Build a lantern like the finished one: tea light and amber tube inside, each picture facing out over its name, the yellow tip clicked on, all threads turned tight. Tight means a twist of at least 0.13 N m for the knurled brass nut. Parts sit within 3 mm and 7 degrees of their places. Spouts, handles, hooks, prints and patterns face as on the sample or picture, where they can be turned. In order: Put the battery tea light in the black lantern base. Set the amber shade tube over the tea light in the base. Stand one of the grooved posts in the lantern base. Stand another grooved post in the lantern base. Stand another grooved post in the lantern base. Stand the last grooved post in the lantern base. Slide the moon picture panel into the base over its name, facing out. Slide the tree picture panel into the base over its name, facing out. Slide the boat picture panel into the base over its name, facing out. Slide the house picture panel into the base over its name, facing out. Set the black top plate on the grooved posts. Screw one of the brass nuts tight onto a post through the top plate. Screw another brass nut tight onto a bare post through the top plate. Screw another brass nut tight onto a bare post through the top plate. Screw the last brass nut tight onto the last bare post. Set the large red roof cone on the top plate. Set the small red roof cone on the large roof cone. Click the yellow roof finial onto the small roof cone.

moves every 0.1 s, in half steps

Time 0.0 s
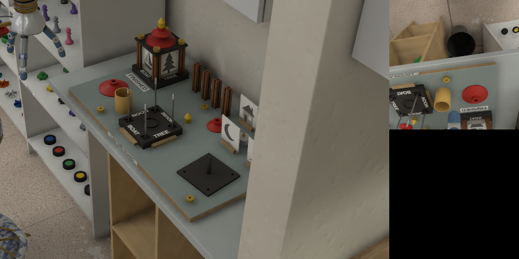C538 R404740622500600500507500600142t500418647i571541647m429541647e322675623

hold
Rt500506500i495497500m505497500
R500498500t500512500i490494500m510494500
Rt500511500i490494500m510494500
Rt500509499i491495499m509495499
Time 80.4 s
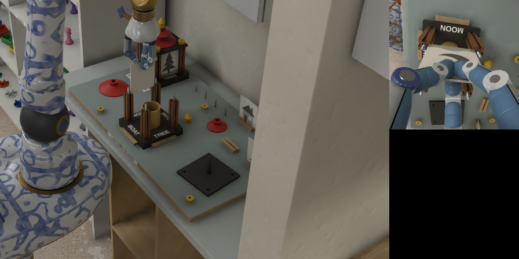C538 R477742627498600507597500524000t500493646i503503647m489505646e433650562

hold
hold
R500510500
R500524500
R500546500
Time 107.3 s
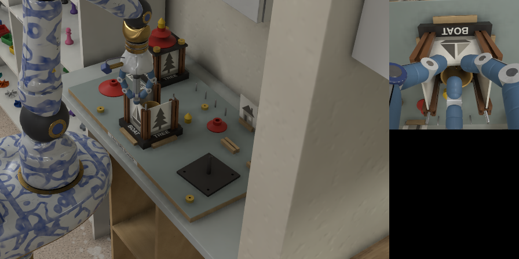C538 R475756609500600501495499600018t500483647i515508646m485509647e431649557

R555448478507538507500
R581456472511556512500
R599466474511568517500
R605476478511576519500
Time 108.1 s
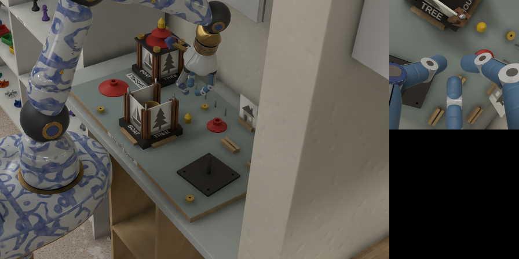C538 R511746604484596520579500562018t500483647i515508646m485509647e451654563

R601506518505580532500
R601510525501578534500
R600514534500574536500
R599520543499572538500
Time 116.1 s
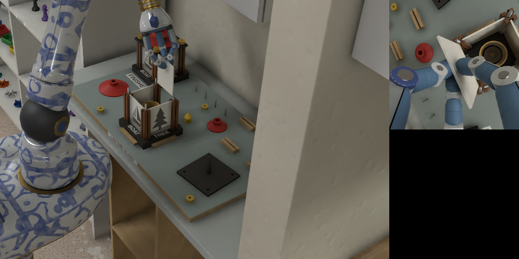C538 R493740625532584456417547529000t500493646i509505646m494502646e445657582

R500512500
R501512498
R501510498
R500508500
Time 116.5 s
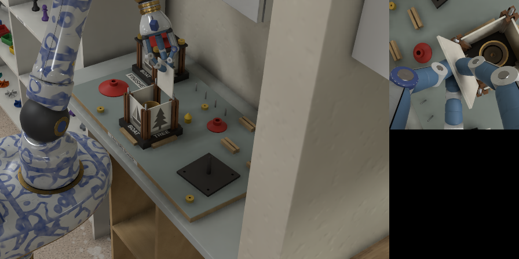C538 R493742624532584456417547529000t500493646i509505646m494502646e445658583

hold
hold
hold
R500512500
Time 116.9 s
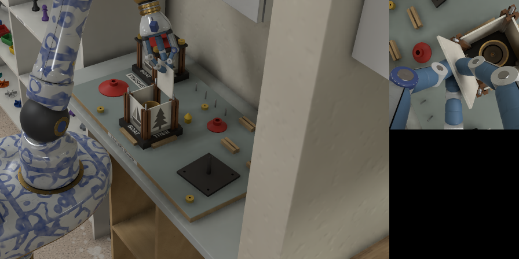C538 R493743624532584456417547529000t500493646i509505646m494502646e445658583

R500526500
R500546500
R500562500
R500570500
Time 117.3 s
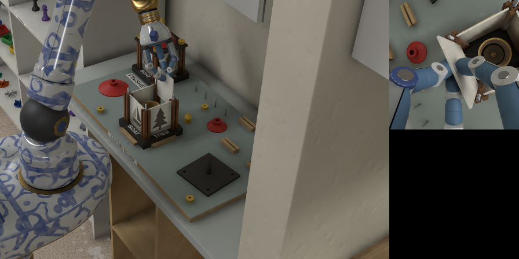C538 R493752624532584456417547529000t500493646i509505646m494502646e447660586

R500568500
R498552499
R498536499
R500522500
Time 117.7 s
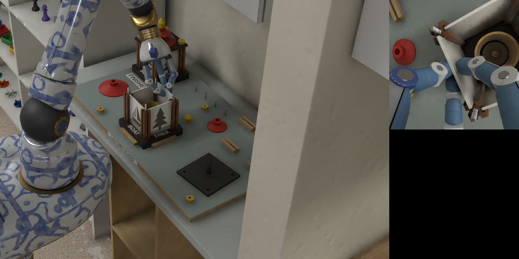C538 R493763624532584456417547529000t500493646i509505646m494502646e450663591

R500516500
R500508500
hold
hold
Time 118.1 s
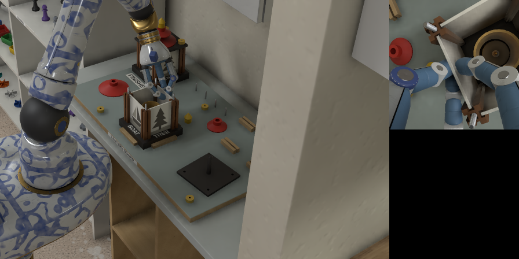C538 R493765624532584456417547529000t500493646i509505646m494502646e450663591

Rt500507496i489494494m510495494
Rt500501500i499500500m501500500
Rt500499500i501500500m499500500
Rt500499500i501501500m499501500
Rt500498499i501501499m498501499
Rt500498499i501501499m498501499
Rt500492500i507504499m492505500
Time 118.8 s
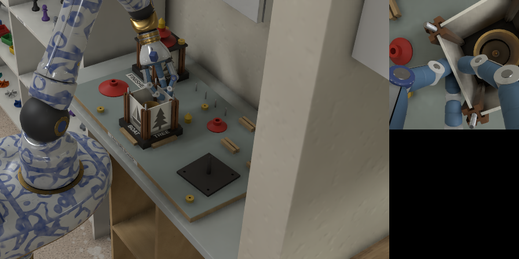C538 R493765624532584456417547529005t500490646i512506646m492503646e450663591

Rt500491501i508505500m491506501
Ri505503501
hold
Rt500498500
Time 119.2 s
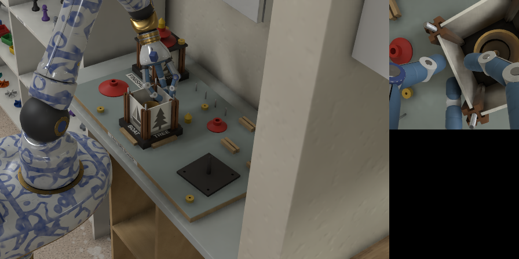C538 R493765624532584456417547529023t500481647i518510647m483509647e450663591

hold
R500494500
R500486500
R500470500
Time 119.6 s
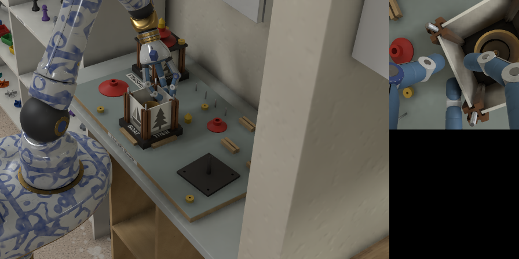C538 R493765624532584456417547529024t500480647i518510647m483509647e450663591

R500452500
R505438489503500502500
R516436472507500504500
R533450443513502509500
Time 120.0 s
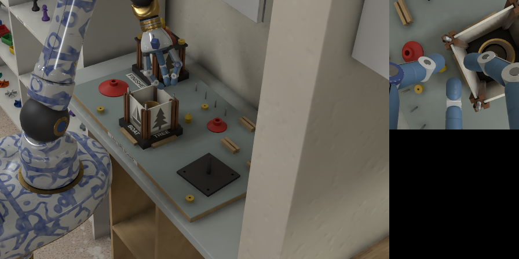C538 R495753622531585458416545530024t500480647i518510647m483509647e447658584

R550472413522504514500
R561492392527504518500
R565508382530504520500
R565522382533504522500
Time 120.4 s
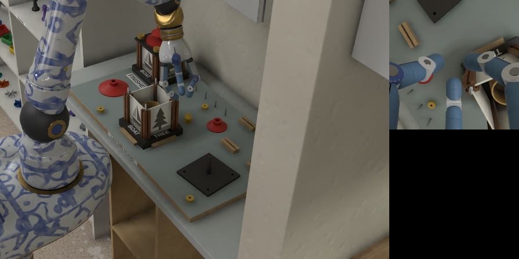C538 R506751602519595474412528539024t500480647i518510647m483509647e445652567

R566530385535504520500
R563538389531504518500
R560544394525502516500
R551548411518502512500
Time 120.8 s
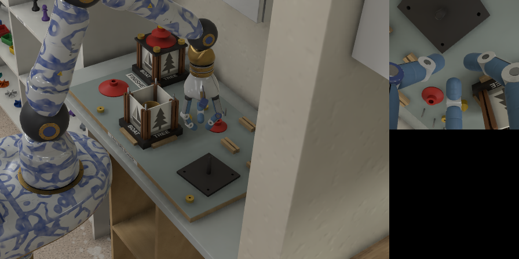C538 R519758580504600495411506545024t500480647i518510647m483509647e451653559

R537550436510500507500
R520546463503500502500
R507536486
R502522497
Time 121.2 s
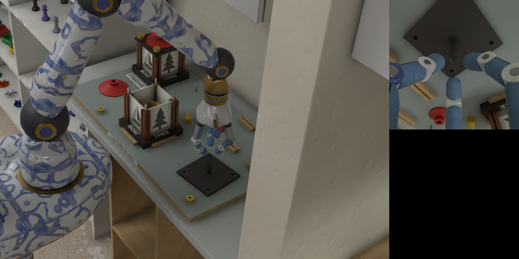C538 R524767570500600499411500546024t500480647i518510647m483509647e460656558

R499510502
hold
hold
hold
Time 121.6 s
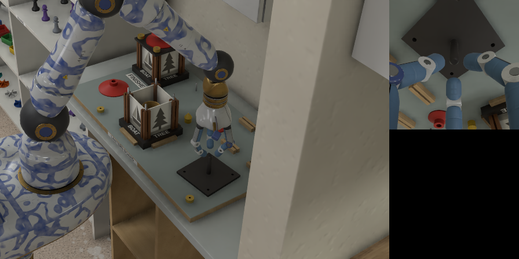C538 R524769570500600499411501546024t500480647i518510647m483509647e461657558

R500512500
R500526500
R500546500
R500556500e530518513
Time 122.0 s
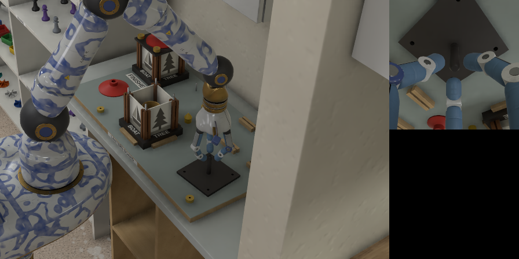C538 R524774570500600499411501546024t500480647i518510647m483509647e464658559

R500548500e526516512
R500532500e517510507
R500514500e508504503
hold
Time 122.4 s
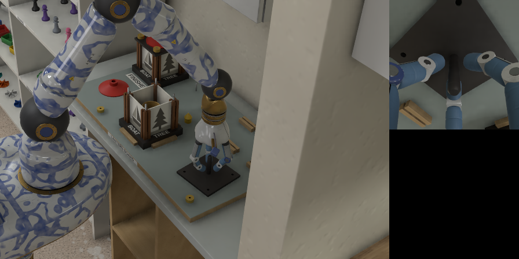C538 R524782570500600499411501546024t500480647i518510647m483509647e468661560

R500500500
hold
Rt500503500i497498500m503499500
Rt500505500i495497500m505498500
Ri495497500
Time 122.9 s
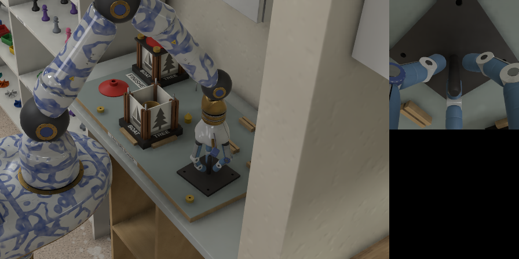C538 R524782570500600499411501546019t500482647i516509647m485509647e468661560

Rt500505500i495497500m505497500
Rt500505500i495497500m505497500
Rt500505500i494497500m505497500
Rt500505500i496498499m501499499
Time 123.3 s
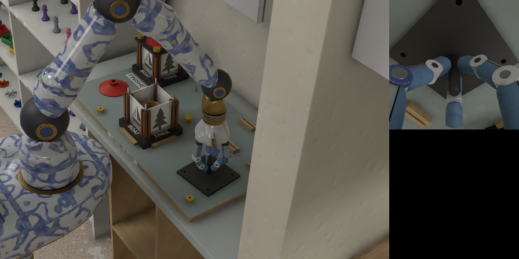C538 R524782570501600499411501546009t500488647i511506648m489506648e468661560

Rt500507497i490494494m510494494
Rt500514491i481489486m519489486
Rt500519487i474485479m526485480
R500498500i475486481
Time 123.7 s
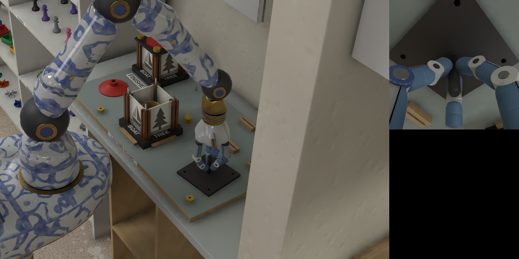C538 R524782570500600499411501546005t500489646i509505647m490505646e468661560

R500494500t500518489m525486482
R500484500i476486482
R500460500
R496434502
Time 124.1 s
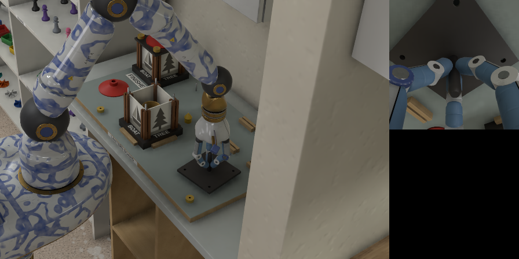C538 R524778570500600499411501546005t500489646i509505646m491505646e466659560

R485408516500502500500
R471396534500506500500
R455398554500508500500
R441410569502508501500
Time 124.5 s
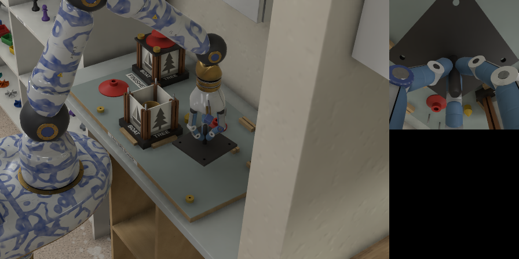C538 R519758577502600499413502549005t500489646i509505646m491505646e451653558

R430426581501508503500
R423440588501508503500
R420452593499508502500
R417462594499508502500
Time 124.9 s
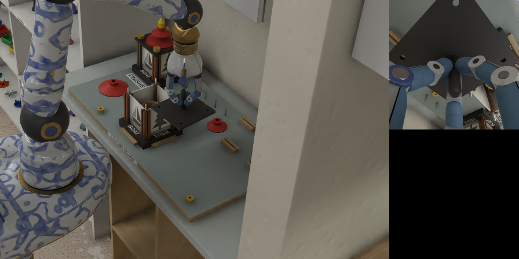C538 R506746592501600500415501553005t500489646i509505646m491505646e438650557

R419474595502508501500
R422484590502506501500
R433500576
R450512558501502503500
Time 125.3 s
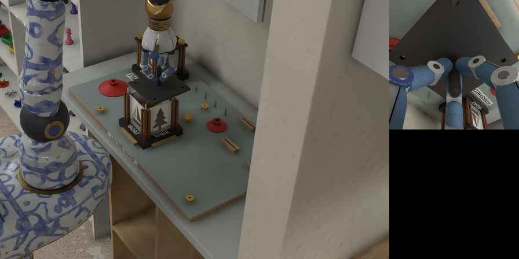C538 R487742612502600500418502557005t500489646i509505646m491505646e434649558

R471522534
R488522514
R499514502
R500504500
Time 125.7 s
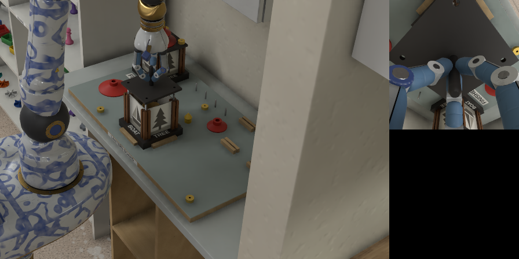C538 R484746617501600500418501558005t500489646i509505646m491505646e435650560

hold
hold
hold
R501502498502502501500
R501506498501504503500
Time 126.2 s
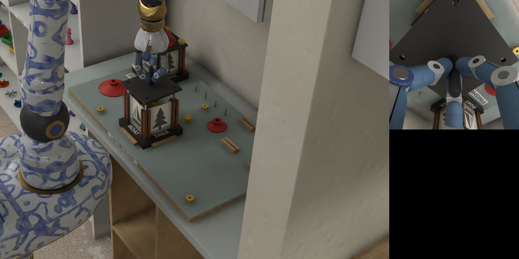C538 R484746617500600500419500558005t500489646i509505646m491505646e435650560

R500510500501506503500
R502510501501504503500
R500510500
R500510500
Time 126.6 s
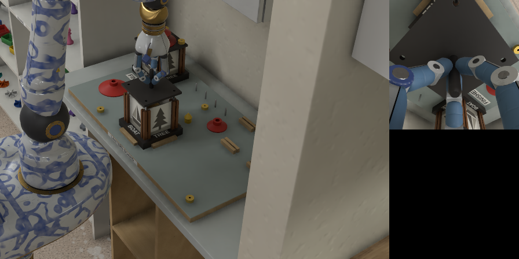C538 R484748617499600501420498560005t500489646i509505646m491505646e437650561

R500508500
R500506500
R500504500
hold
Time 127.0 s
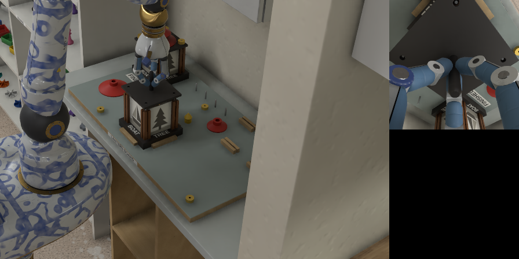C538 R484750617499600501420498560005t500489646i509505646m491505646e437650561

hold
hold
R501506498m524487483
R500514500
R500518500
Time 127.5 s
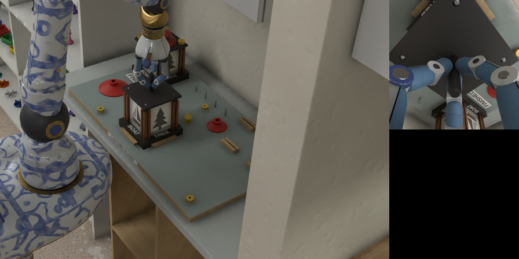C538 R484751617499600501420498560005t500489646i509505646m491506646e438650562

R500514500
R498508499
hold
R500500500
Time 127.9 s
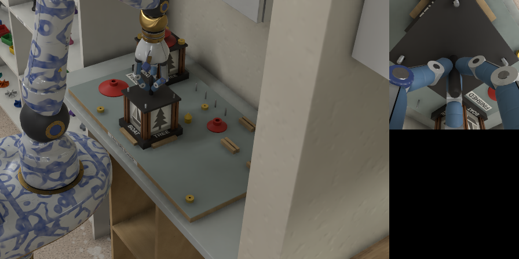C538 R483753617499600501420499560005t500489646i509505646m491506646e438650562

hold
Rt500514492i481490487m519490488
Rt500505498i493496497m507496497
Rt500499500i501500500m499500500
Rt500499500i501500500m499500500
Rt500498499i501501499m499501499
Rt500498499i501501499m498501499
Rt500494500i506503500m495503500
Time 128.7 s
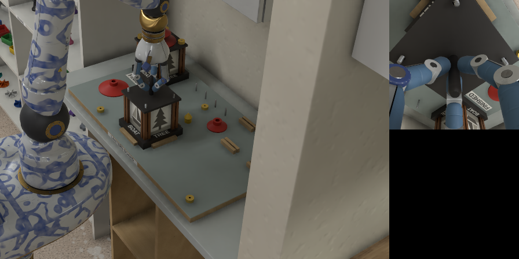C538 R484753617499600501420499560011t500486646i512506647m488507646e439650562

Rt500491501i509505500m492505500
Rt500493501i507504500m494504501
hold
R500498500i501501500
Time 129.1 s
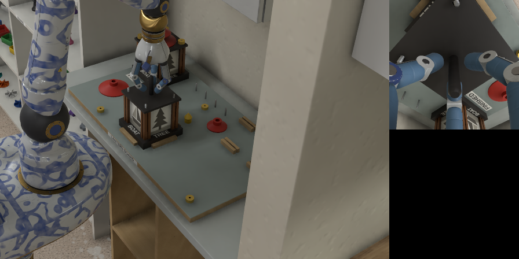C538 R484753617499600501420499560027t500478647i519511646m482511647e439650562

R500488500
R500474500
R500452500
R497436501
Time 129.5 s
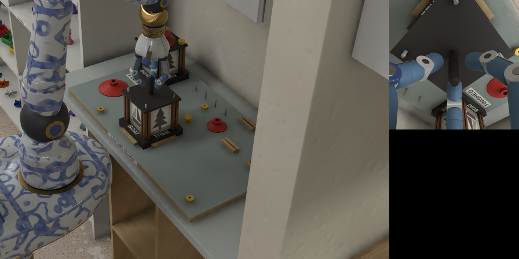C538 R484748617499600501420499560027t500478647i519511646m481511647e436650561

R487438506500498500500
R472454513500496500500
R449488526498492499500
R428524537498490499500
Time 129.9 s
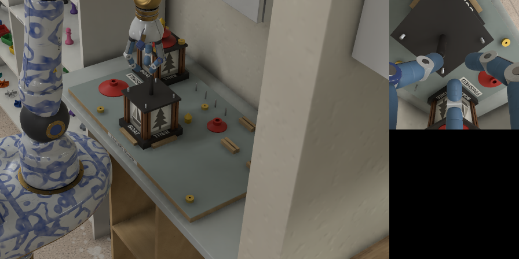C538 R478739619499600501419499558027t500478647i519511646m481511647e432649558

R415556545500486500500
R412576547500484500500
R413588546500482500500
R418594542501482498500
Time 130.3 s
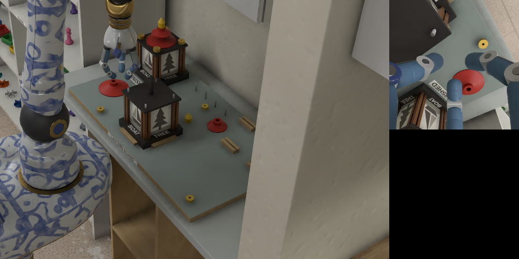C538 R462751627500600500414500550027t500478647i519511646m481511647e434650564

R428600537503484499500
R439604532502488501500
R457596522502492501500
R474580514
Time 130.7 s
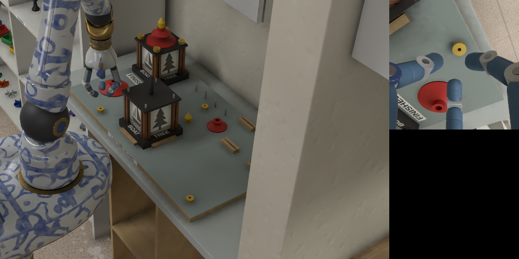C538 R447774635501600500408501540028t500478647i519511646m481511647e440654577

R488556504
R497534501
R501516498500498500500
hold
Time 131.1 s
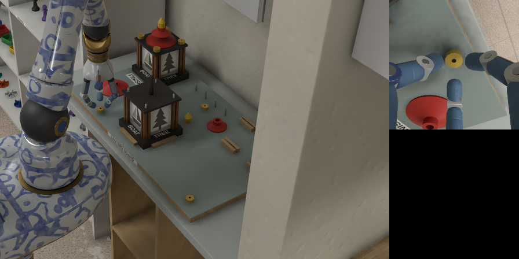C538 R446783635500600500408500539028t500478647i519511646m481511647e443657583

R500500500
hold
R500502500
R500512500
R500522500
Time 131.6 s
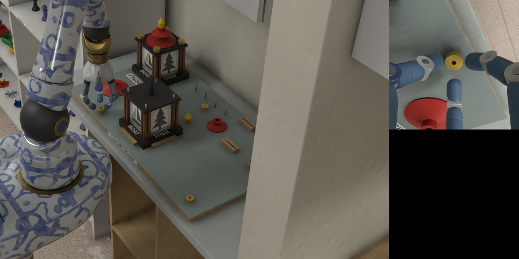C538 R446784635500600500408500539028t500478647i519511646m481511647e443658584

R500526500
R500522500
R501514498
hold
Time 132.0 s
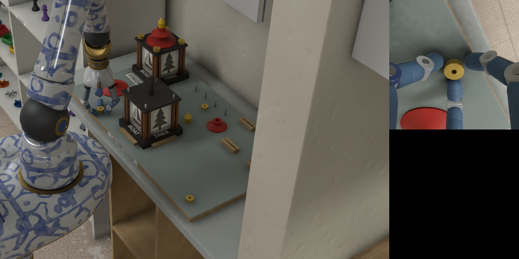C538 R446788635500600500408500539027t500478647i519511646m482511647e445659587

Rm499500500
hold
Rt500503500i498499500m502498500
Rt500505500i496498500m504497500
hold
Rt500505500i496498500m504497500
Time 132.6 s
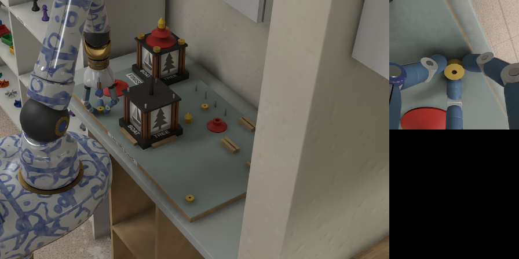C538 R446788635500600500408500539019t500483647i516509647m485509647e444659587

Rt500505500i496497500m504497500
Rt500501500i499499500m501499500
R500500500t500503498i495497497m505497497
Rt500507496i490494494m510494494
Rt500510495i487493493m513493493
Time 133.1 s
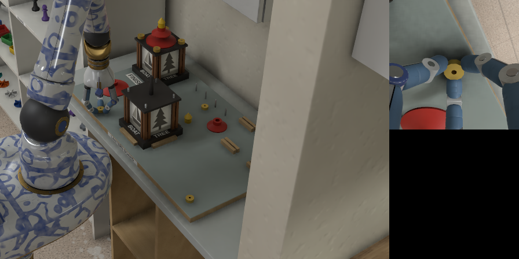C538 R446788635500600500408500539016t500484646i514508646m486508646e445659587

Ri489493494
R500498500m511493494
R500494500
R500484500500498500500i489494494
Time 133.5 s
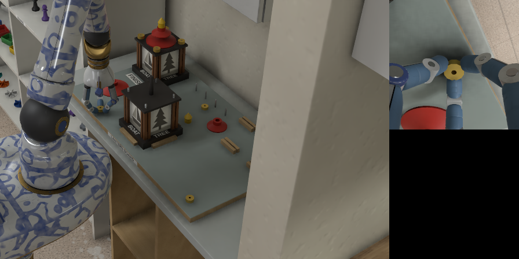C538 R446787635500600500408500539016t500484646i514508646m486508646e444659587

R504460498500486500500
R508434495500468500500
R515412488500442500500
R525398480500422500500
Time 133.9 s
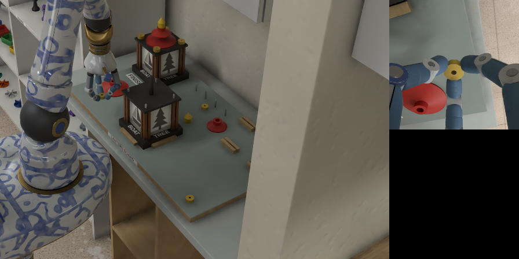C538 R448773634501600500400501510016t500484646i514508646m486508646e442655577

R537398472500410500500
R547406464500408500500
R557418456500412500500
R564428453498422499500
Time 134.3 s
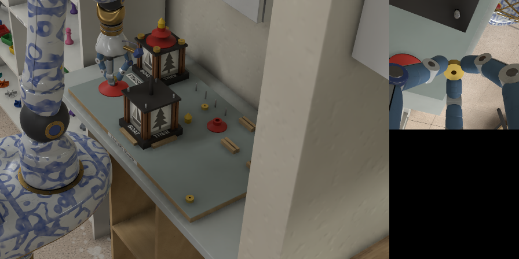C538 R457756627501600501410501456016t500484646i514508646m486508646e433650562

R561446454498442499500
R552466460497464501500
R535490475497484501500
R518508488
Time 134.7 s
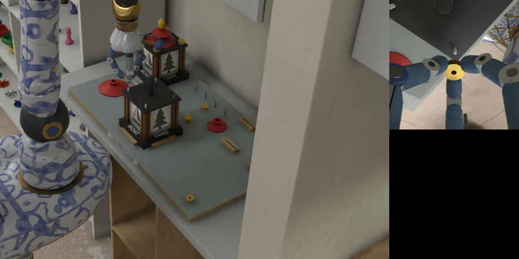C538 R468748620500600500427500431016t500484646i514508646m486508646e429649558

R505512496
hold
hold
hold
R500502500
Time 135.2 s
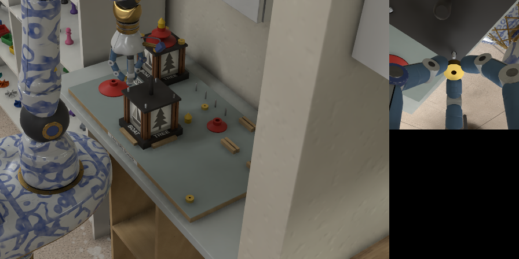C538 R468750619501600500427500431016t500484646i514508646m486508646e430649558

R500504500503500499500
R500508500
R501510498503500499500
R501510498
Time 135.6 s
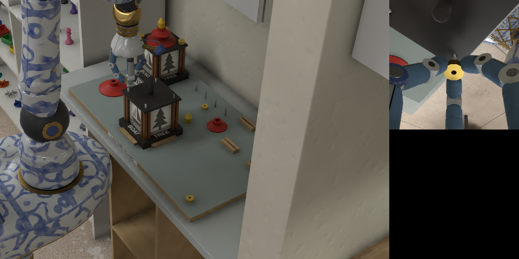C538 R468751619501600501427501431016t500484646i514508646m486508646e430649558

R500510500
R500510500501500498500
R500510500
R500510500
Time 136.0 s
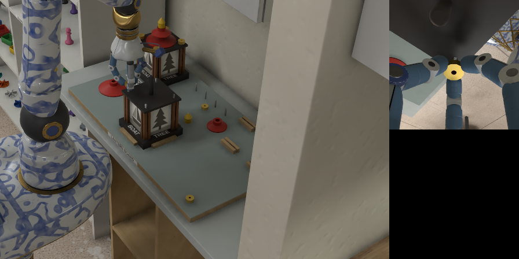C538 R468754619502600502427502431016t500484646i514508646m486508646e431649558

R500510500t500510495i490493495
R500510500498500499500
R500510500499500494500
R500508500497500493500
